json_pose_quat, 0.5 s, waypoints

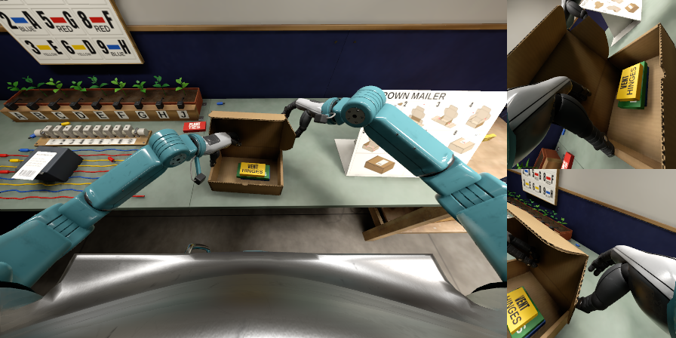R 509 -113 174, 2 45 -89, 95 27 15, 60, tips 13 9 124, 21 84 125, 4 85 125. L 459 97 99, 30 -4 -95, -64 73 -23, 96, tips 13 13 123, 21 -106 124, 4 -106 125. Base. Head 0 57. Camera 94 0 565, 54 0 -84, 0 -100 0
{"right": {"position": [0.509, -0.113, 0.174], "rotation": [0.127, -0.575, -0.785, -0.191], "gripper": 0.060, "thumb": [0.013, 0.009, 0.124], "index": [0.021, 0.084, 0.125], "middle": [0.004, 0.085, 0.125]}, "left": {"position": [0.459, 0.097, 0.099], "rotation": [0.132, -0.359, 0.921, -0.074], "gripper": 0.096, "thumb": [0.013, 0.013, 0.123], "index": [0.021, -0.106, 0.124], "middle": [0.004, -0.106, 0.125]}, "base": [0.000, 0.000, 0.000], "head": [0.000, 0.998]}

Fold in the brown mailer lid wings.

{"right": {"position": [0.497, -0.093, 0.171], "rotation": [0.173, -0.592, -0.751, -0.236], "gripper": 0.020, "thumb": [0.015, 0.028, 0.124], "index": [0.021, 0.061, 0.125], "middle": [0.004, 0.061, 0.125]}, "left": {"position": [0.460, 0.097, 0.094], "rotation": [0.131, -0.367, 0.917, -0.082], "thumb": [0.024, 0.009, 0.125], "middle": [0.001, -0.110, 0.125]}}
